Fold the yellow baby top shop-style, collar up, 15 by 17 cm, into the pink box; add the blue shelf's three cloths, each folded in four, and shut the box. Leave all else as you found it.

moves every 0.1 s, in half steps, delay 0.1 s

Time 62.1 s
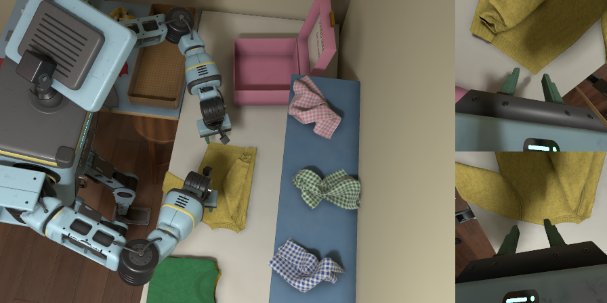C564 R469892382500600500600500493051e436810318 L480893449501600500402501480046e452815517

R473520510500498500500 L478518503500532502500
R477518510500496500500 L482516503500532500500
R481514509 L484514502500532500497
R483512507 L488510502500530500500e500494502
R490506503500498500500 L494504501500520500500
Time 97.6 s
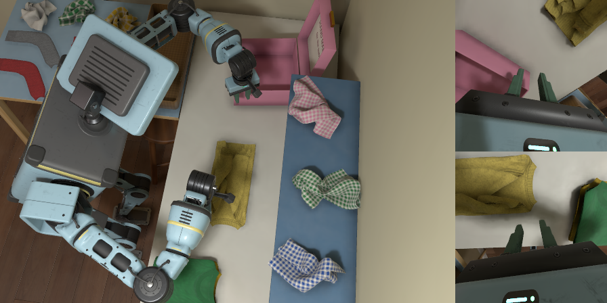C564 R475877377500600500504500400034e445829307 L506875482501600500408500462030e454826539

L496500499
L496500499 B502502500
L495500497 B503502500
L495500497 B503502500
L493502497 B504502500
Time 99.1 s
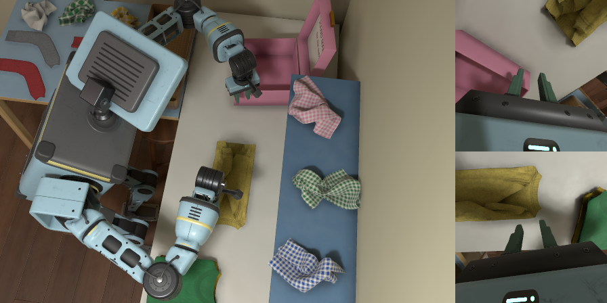C564 R481877380500600500504500400034e451829309 L506875482501600500408500462030e459826543

L500500500 B500500500
hold
hold
hold
hold
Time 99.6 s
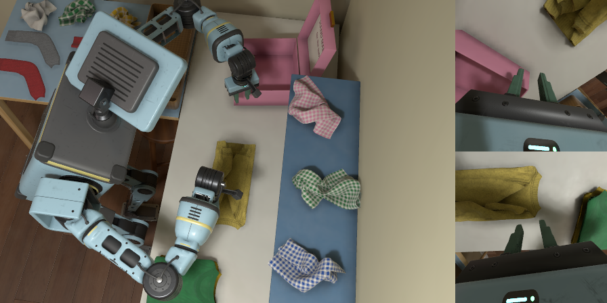C564 R480877380500600500504500400034e451829309 L506875482501600500408500462030e459826543

hold
hold
hold
hold
hold
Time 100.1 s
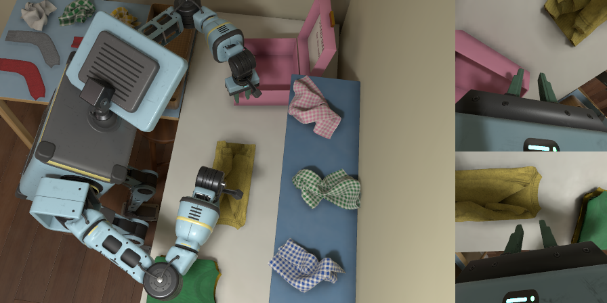C564 R481877380500600500504500400034e451829309 L506875482500600500408500462030e459826543

hold
hold
hold
hold
hold
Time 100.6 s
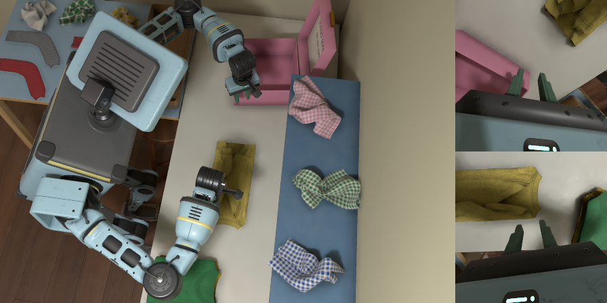C564 R481877380500600500504500400034e451829309 L506875482500600500408500462030e459826543

R498504498499502494500 L504500483500490500500
R496508499500506488503 L507502465500480498500
R493510497500508486500 L509502450500478498500
R491510495500506486504 L510502444498478498500
R489512496500506484500 L511502440498476498500
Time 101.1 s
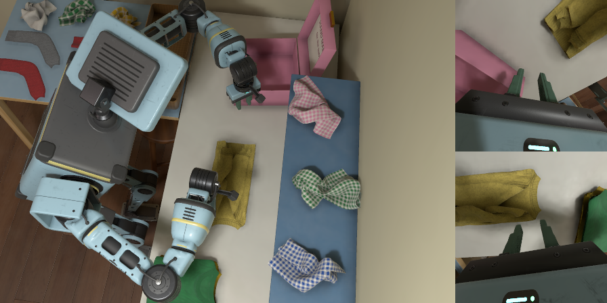C564 R479879379509600500500500400038e449830307 L508876473501600499414501448030e465826537

R487512496498506484500 L512502435500476498500
R487512496498508486500 L512502431500478498500e535496450
R489514496500508486503 L511504429498478498500e533494448
R489516496500506486500 L511502425498476498500
R489514496500506486500 L511502425499476496500
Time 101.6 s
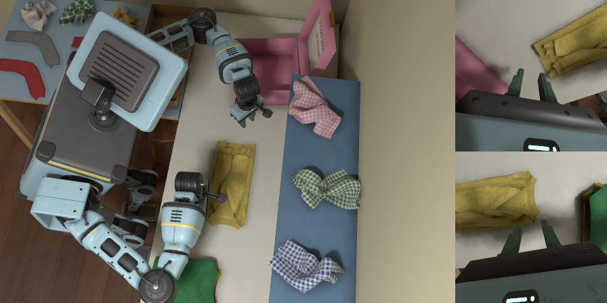C564 R476883378523597498493499400041e447832305 L511876454503600499428501431030e474826523

R491514495500506486500 L509504426499478496500
R493514497500506484503 L505506428498478498500
R496514499500506484500 L502504431498478498500
R498514498498506486500 L500504433498478498500
R500514498499504492500 L498504436498480498500e516496443
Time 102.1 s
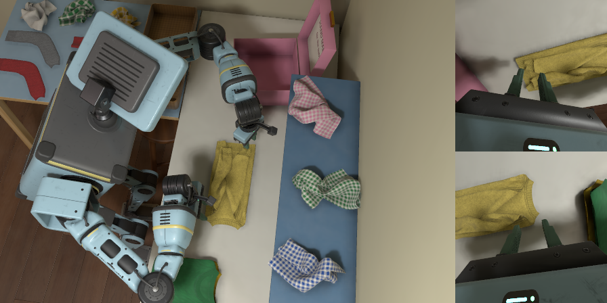C564 R475886377536593495487500401044e446835304 L512878435505600499444502417030e481827506

R500516500 L497508438498482498504e512496448
R500518500 L495508438498482498500
R502518500 L494510436498484498500
R502518500 L494510434498484498500
R502520500e500502502 L494510436500484498504
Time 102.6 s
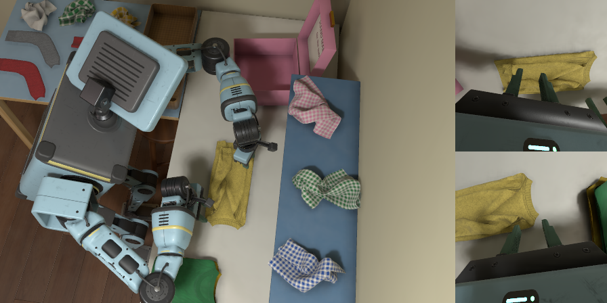C564 R475891377537593495487500401044e445838304 L511880418506600499459501409034e484828491

R502520500e500504502 L494512436500484498500
R502518500 L495514438498484498500
R502518500 L493516438498484498500
R502516500 L493514440498484498504
R500516500 L493516442498484498500e493502444
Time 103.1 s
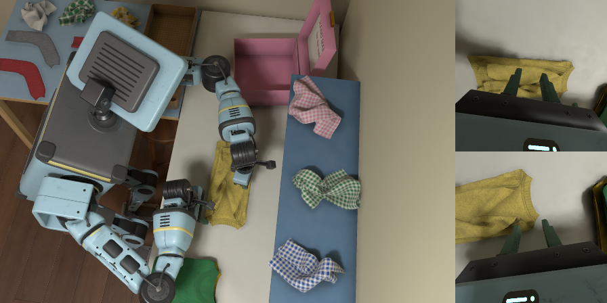C564 R475896377537593495487500401044e445840304 L509884401507600499473501404042e483830475

R502514500 L494516446498484498500
R502510500 L494516450498484498500
R500508500 L495518452498484498500
L495520454
L493524455
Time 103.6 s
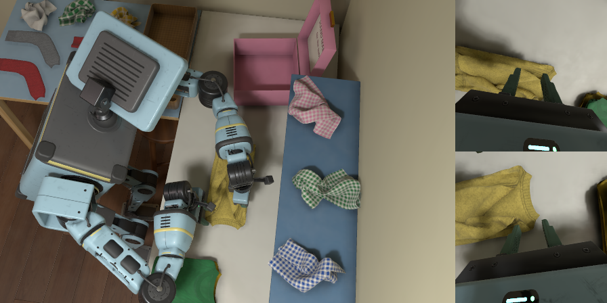C564 R475899377537593495487500401044e445841304 L508888389508600499486500401042e481831464

L493530457
L494532458
L494532460
L495530464
L496526472
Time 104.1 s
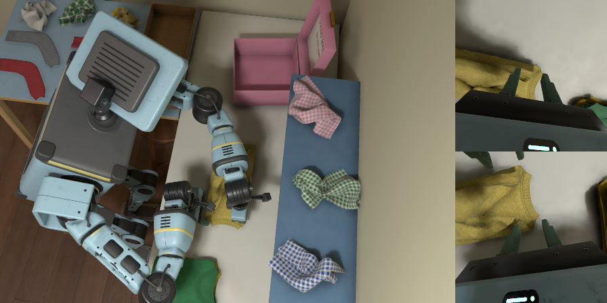C564 R475899377537593495487500401044e445841304 L506897376508600499486500401042e476836449

L497520480
L498510488
hold
hold
hold
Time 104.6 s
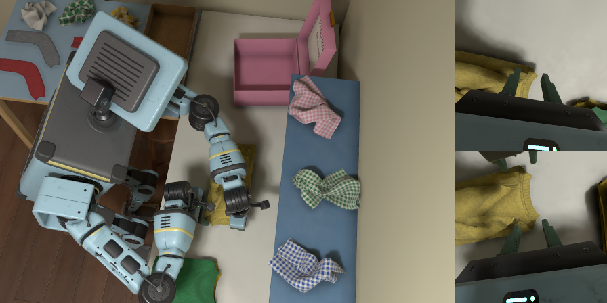C564 R475899377537593495487500401044e445841304 L506900374508600499486500401042e474838446

R500506500 L500506500
R500512500 L500512500
R500518502 L500518500
R500520502 L498520500e500504498
R500520500 L498522500
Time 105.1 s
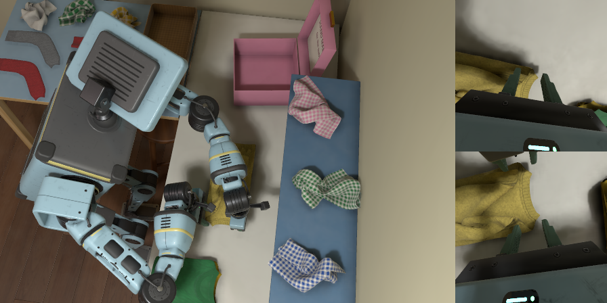C564 R475902377537593495487500401044e445844304 L505903374508600499486500401042e474839446

R500520500 L500520500
R500516500 L500518500
R502512502 L500512500
L500508500
R500504500500500500497
